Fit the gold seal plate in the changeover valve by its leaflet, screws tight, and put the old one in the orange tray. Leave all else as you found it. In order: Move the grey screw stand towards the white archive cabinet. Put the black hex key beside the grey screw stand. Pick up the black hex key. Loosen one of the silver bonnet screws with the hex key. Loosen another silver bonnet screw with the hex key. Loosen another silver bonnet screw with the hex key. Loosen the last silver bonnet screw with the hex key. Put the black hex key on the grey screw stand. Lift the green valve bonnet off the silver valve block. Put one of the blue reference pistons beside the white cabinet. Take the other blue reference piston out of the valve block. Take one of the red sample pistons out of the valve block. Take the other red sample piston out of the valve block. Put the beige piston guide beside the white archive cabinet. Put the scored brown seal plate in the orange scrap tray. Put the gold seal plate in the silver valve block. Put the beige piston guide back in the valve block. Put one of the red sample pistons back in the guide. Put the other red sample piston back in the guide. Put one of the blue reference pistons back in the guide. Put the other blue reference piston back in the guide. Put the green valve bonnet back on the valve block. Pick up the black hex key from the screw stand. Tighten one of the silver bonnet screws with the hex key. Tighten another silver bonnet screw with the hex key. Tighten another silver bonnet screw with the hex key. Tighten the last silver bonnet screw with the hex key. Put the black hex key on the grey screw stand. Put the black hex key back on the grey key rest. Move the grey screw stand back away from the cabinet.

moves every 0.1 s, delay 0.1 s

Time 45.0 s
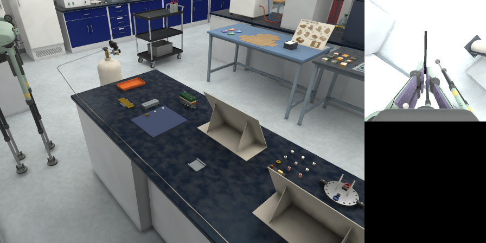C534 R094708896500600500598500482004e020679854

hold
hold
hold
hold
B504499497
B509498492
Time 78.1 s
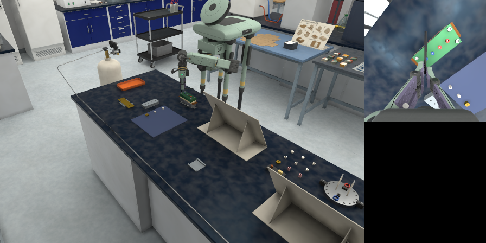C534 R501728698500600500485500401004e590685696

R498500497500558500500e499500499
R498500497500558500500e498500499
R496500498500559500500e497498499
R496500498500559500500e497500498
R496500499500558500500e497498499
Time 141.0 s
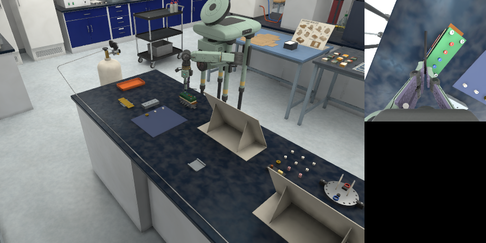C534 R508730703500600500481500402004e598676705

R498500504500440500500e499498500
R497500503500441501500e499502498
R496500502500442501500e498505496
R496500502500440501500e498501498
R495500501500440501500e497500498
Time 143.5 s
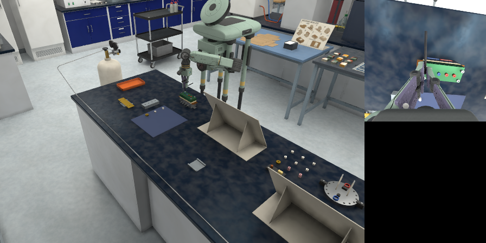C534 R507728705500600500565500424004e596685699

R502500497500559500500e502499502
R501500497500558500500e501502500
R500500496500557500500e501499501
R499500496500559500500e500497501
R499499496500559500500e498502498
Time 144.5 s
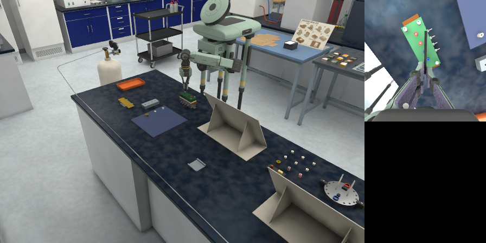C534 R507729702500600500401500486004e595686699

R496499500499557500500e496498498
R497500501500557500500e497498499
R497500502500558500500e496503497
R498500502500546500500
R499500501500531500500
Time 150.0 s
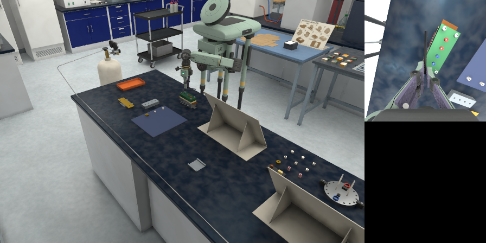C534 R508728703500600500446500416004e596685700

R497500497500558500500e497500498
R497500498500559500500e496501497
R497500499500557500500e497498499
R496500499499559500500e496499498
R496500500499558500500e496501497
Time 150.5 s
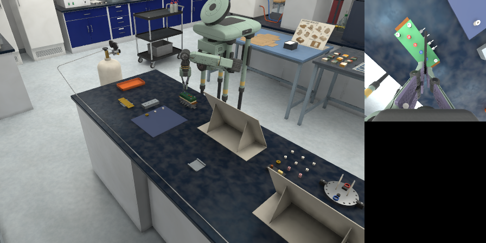C534 R506728702500600500400500507004e595685699

R497500501500558500500e497500498
R497500502500556500500e496503497
R498500502500547500500
R498500502500531500500
R499503501500516500500
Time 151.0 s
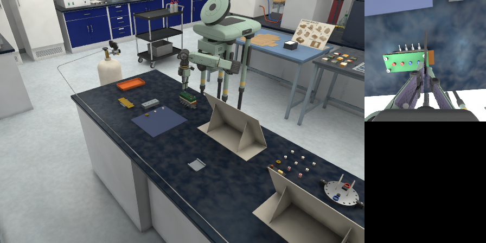C534 R505728702500600500448500585004e593688697

R500506500500506499500
R501505500
hold
hold
R500500499500486501500e504491505
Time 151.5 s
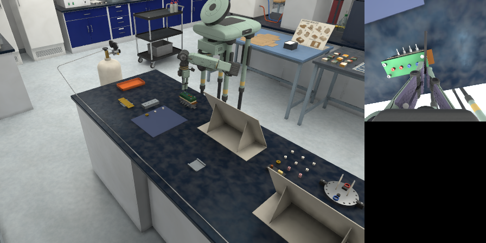C534 R505730703501600500456500590004e592691695

R501500498500471500500
R502500498500456500500
R503500498499445500500
R504500499499440500500e509469519
R504500499500438500500e507481513
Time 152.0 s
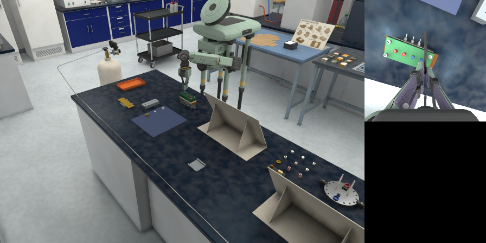C534 R506730702500600500408500539004e595682700

R504500500500440500500e505494506
R504500501500440500500e505496505
R503500502500439500500e503497504
R502500503500439500500e502497503
R501500504500439500500e501496503
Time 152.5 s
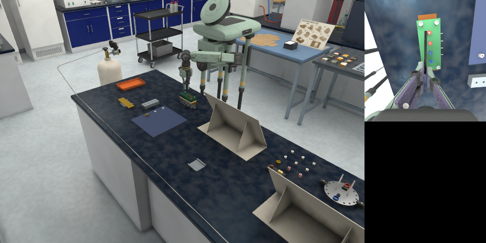C534 R508730702500600500424500435004e598677705

R501500504500440500500e501500501
R500500504500439500500e500501500
R499500504500439500500e500497501
R498500504500440501500e499499500
R497500503500442501500e499504497
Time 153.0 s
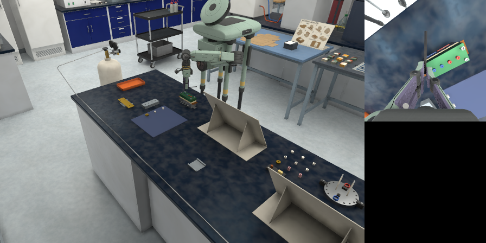C534 R508730704501600500525499403004e598675706

R496500502500441501500e498501498
R495500502500439501500e497499498
R495500501499439501500e497502497
R495500500499438501500e496506495
R495499499500439501500e496509493
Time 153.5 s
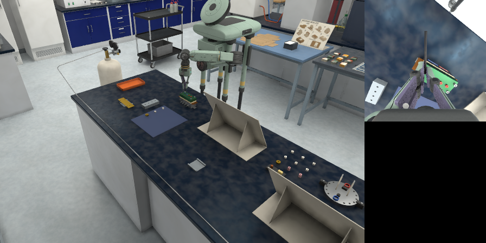C534 R507730706501600500598499479004e596675705

R495499498500440501500e497504495
R496500497500439501500e497497500
R496500496499441500500e498498499
R497500496499452500500e498497500
R498499497499467500500e500493503
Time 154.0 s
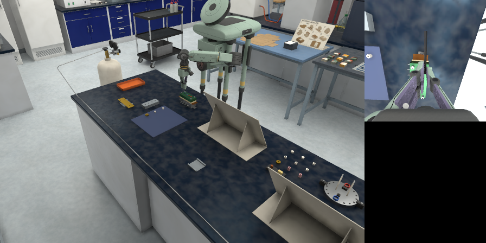C534 R505730705501600500565499576004e595676703

R499497498
R500495499499500501500
R501495501500523501500
R502498503500545500500
R502500503500557499500e498522488
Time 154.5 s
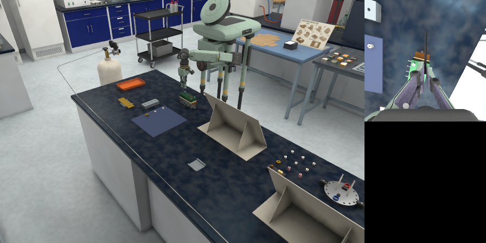C534 R505728705500600500567500574004e595676703

R503501502500558499500
R503500501500559500500e499517493
R503500500500558500500e501510497
R504500500500558500500e503503501
R504500500500558500500e504499503
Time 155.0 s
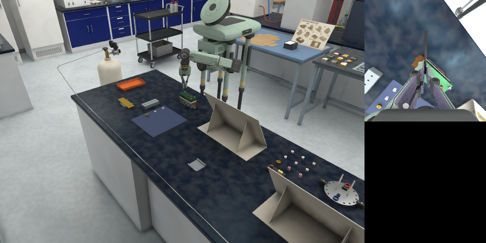C534 R506728705500600500598500478004e594686698

R503500499500558500500e504499503
R503500498500558500500e503498503
R502500497500558500500e503497503
R502500496500559500500e503495504
R501500496500558500500e500504499
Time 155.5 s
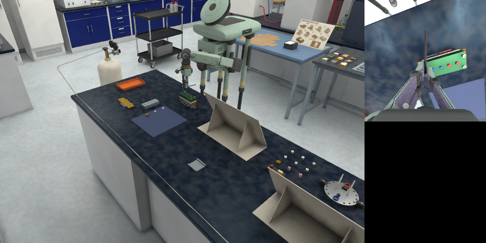C534 R508728704500600500527500404004e596685700

R501500497500557500500e500504499
R499500497500558500500e499499500
R499500496500558499500e498499499
R498500497500558500500e497499499
R497500497500560500500e498496500
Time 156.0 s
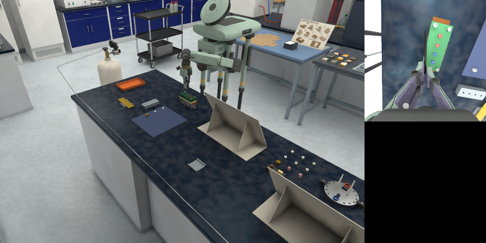C534 R508728702500600500429500429004e596686700

R497499498500558500500e496501497
R497500499500557500500e496501497
R496501499500559500500e496502497
R496500500500559500500e496501497
R496500501500558500500e497497499
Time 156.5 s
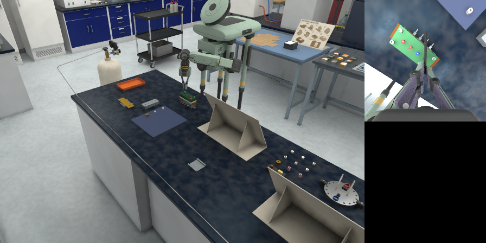C534 R506728702500600500404500528004e594686699

R497499502500557500500e496502497
R498500502500545500500
R498501501500532500500e497506496
R499503501500517500500
R500505501
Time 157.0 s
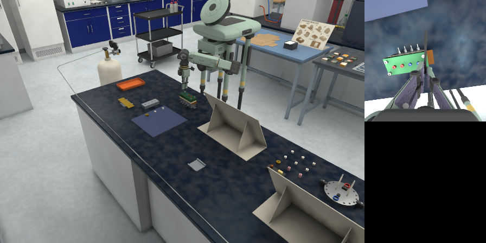C534 R504728702500600500454500589004e592688697

R501505500
hold
hold
R500500499499487500500
R501500498499471500500e505482509
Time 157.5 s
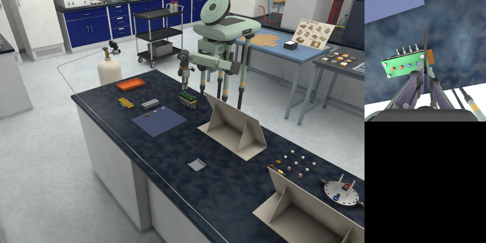C534 R505730702500600500454500589004e593689697

R502500498500457500500
R503500498500448500500
R503500499500443500500e506478514
R504500499499443500500e505487510
R504500500499443500500e504499503
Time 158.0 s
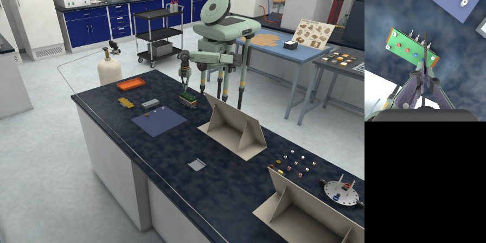C534 R506730702500600500402500521004e596678703

R503500501500442500500e503504500
R503500502500442500500e503498503
R503500503500442500500e503499503
R502500503500443500500e502500501
R501500503501443500500e501498501
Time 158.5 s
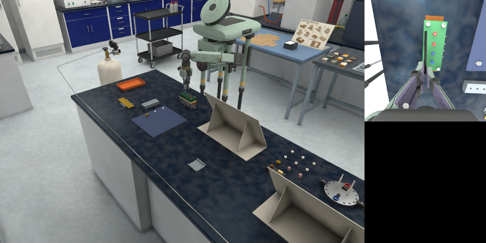C534 R508730702500600499433499425004e598677704

R500500504500441500500e501500500
R499500504500441500500e500502499
R498500504500441501500e501499501
R497500504500441501500e500499500
R497500503500443501500e498502498
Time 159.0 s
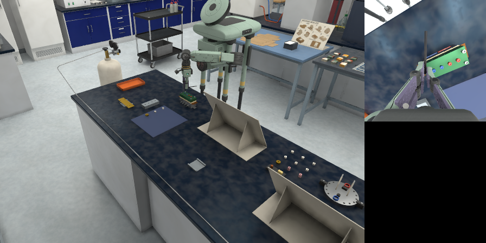C534 R508730704501600500533500406004e598676705

R496500502500442501500e497506495
R495500501500443501500e497502497
R495499501499441501500e496500498
R495499500499441501500e497502497
R495500499499442501500e497500498
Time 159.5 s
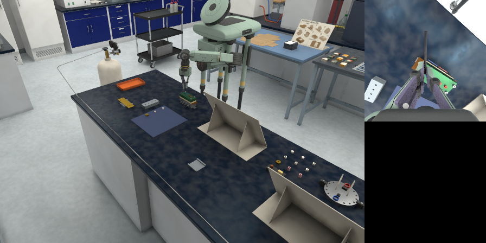C534 R506729706501600500599499483004e596677704

R495500498500442501500e497498499
R496500497500441501500e497503497
R497500496500441500500e498494502
R497500496500445500500e498495501
R498500497499455500500e499496501
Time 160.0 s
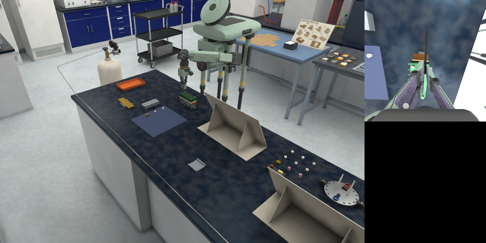C534 R505729705501600501563499578004e595676703

R499500498499471501500
R500500499499485501500
hold
hold
R499496499500500500500e498504497
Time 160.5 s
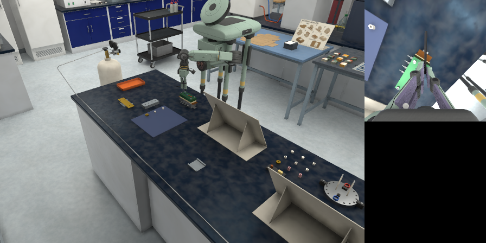C534 R504729704500600500530500595004e595674704

R500493500500504500500e498509494
R500494501500524500500e497517490
R501497502500545500500e496526486
R502499502500555500500
R503499501500558499500e498516492
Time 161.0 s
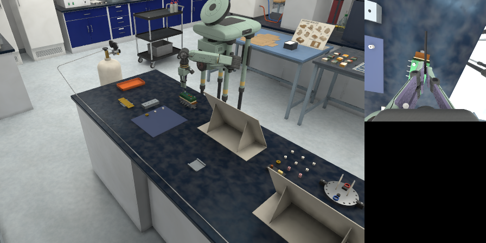C534 R505727704500600500568500573004e594681700

R505499498500558499500e502505499
R506499496500557500500e506499504
R507500492500557500500e506508501
R507500489500556500500e504514498
R507500486500555500500e504513499
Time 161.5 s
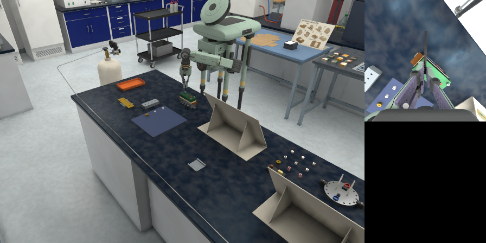C534 R508727702500600500597500478004e595686699

R508500484500556500500e505511500
R509500482500556500500e505509501
R508500480500556500500e504510500
R508500480499555500500e504505502
R507500479499556500500e506496505
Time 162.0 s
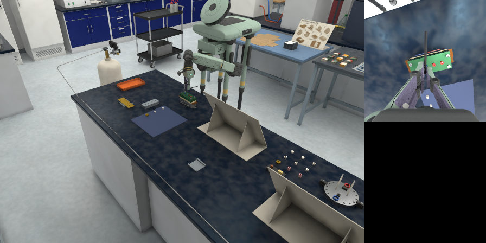C534 R512727693500600501532501405004e597693698

R507500479499556500500e507488508
R505500480500556500500e505486507
R504500481500556500500e504483508
R503499482499556500500e501492503
R502499484499557500500e500492503
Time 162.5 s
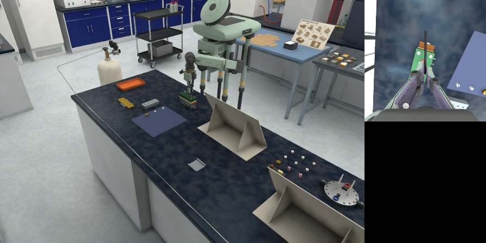C534 R515727682500600500436500423004e600688702

R501500487500558500500e499487504
R500500490500558500500e498494501
R499500493500558500500e498498499
R498501496500558500500e497503497
R497501499499558500500e497498499
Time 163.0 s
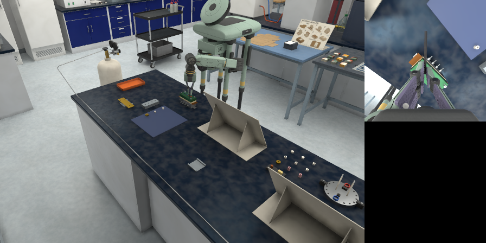C534 R515727676500600500402500517004e599685702

R496502501499559500500e497505496
R497503502500558500500e497514493
R498503502500547500500
R499502501500526500500
hold
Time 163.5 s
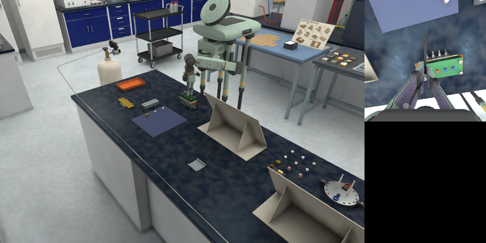C534 R513728677500600500457500590004e598690700

R500500500500501500500
hold
hold
R502500498
R505501496
R505502497
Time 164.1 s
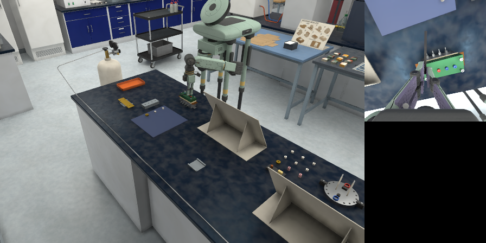C534 R514728676500600500460500591004e598691699

R503503498
R501505499
R501506500500499500500
R501504500500488500500
R501504499501476500500
